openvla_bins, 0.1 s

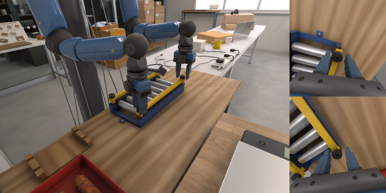R -18 40 596, 4 85 52, 48 45 -76, 40. L 194 -107 818, 3 85 52, 84 26 -47, 40. Base. Camera 435, -4 -85 -52

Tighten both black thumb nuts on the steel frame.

128 121 124 128 128 128 110 128 121 124 128 129 129 109 128 128 128
